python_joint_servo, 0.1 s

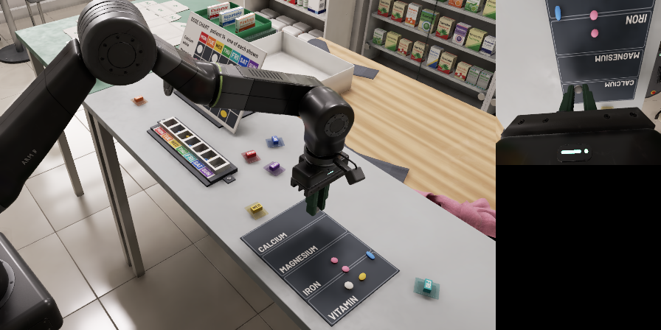R joints 24 61 48 0 71 72, 652 -336 57, 0 0 -100, -99 10 0, 15. Torso joints 461. Base. Camera 80 -722 729, 54 55 -64, 71 -70 -1
arm.servo_j([0.418, 1.059, 0.841, -0.004, 1.239, 1.257])
arm.gripper.move(0.015)
torso.move(0.461)
base.move(0.000, 0.000, 0.000)

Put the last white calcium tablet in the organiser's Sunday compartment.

arm.servo_j([0.350, 0.998, 0.969, -0.002, 1.176, 1.325])
arm.gripper.move(0.012)
